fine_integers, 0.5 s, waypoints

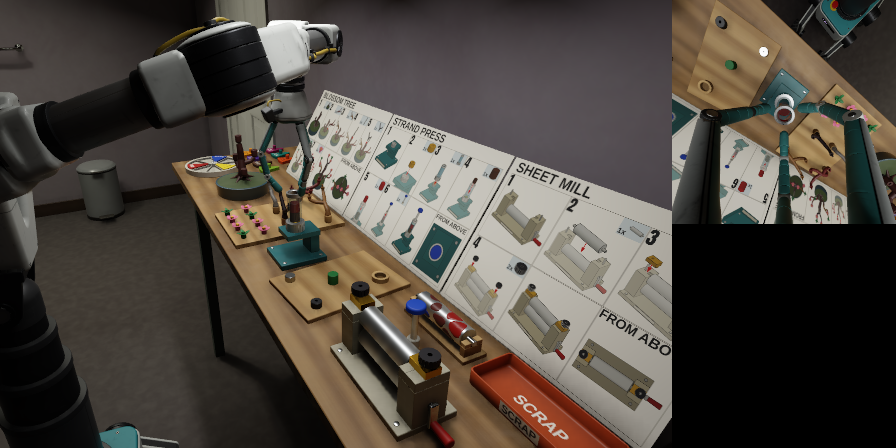R 565 15 171, 0 0 -100, -23 97 0, 48, tips 0 -30 200, 26 15 200, -26 15 199. Base. Camera 305 -928 533, 32 85 -42, 93 -36 0
56541,1475,17107,3575,-31183,-6,4789,0,-3001,19966,2640,1523,19958,-2636,1542,19946,0,0,0

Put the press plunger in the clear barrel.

61232,-17301,16484,3575,-31185,-11,4794,0,-2971,19987,2674,1551,19951,-2641,1559,19939,-6,8,-2
